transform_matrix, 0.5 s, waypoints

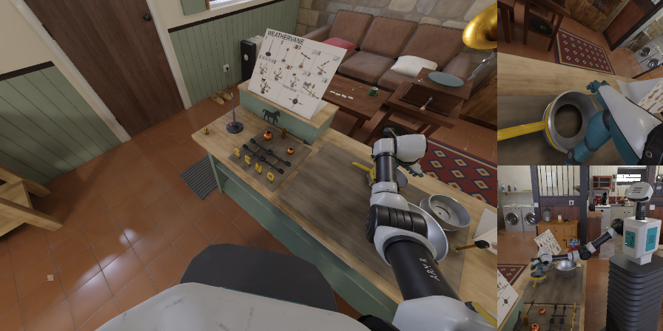R 578 -515 74, -2 7 -100, 33 -94 -8, 96, tips 15 -36 106, 21 129 107, 4 131 108, -12 131 104, -31 125 83. Base. Camera 85 8 677, 59 11 -80, 17 -99 -1
matrix: 0.944 0.329 -0.025 0.578 0.330 -0.941 0.072 -0.515 0.000 -0.076 -0.997 0.074; gripper: 0.096; thumb: 0.015 -0.036 0.106; index: 0.021 0.129 0.107; middle: 0.004 0.131 0.108; ring: -0.012 0.131 0.104; little: -0.031 0.125 0.083
base: 0.000 0.000 0.000

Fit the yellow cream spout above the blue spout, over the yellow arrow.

matrix: 0.941 0.337 -0.026 0.578 0.338 -0.939 0.069 -0.515 -0.001 -0.074 -0.997 0.057; thumb: 0.015 -0.036 0.105; index: 0.021 0.129 0.108; middle: 0.004 0.131 0.107; ring: -0.012 0.131 0.105; little: -0.031 0.126 0.082
base: 0.000 0.000 0.001
